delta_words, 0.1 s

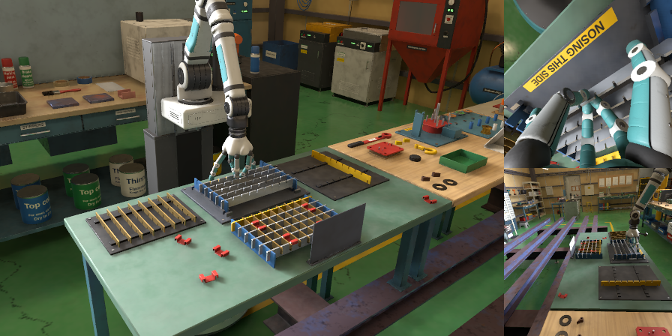R -32 660 1394, 2 100 -1, 58 -2 -81, 2, tips 0 -9 147, 89 -29 145, 6 7 148, -6 7 147, -89 -29 145. Base. Camera 703, 1 41 91, 100 -3 0

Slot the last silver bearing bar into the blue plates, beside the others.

R away 1 open 3t500499500i501500500m501502500r499502500l500500500
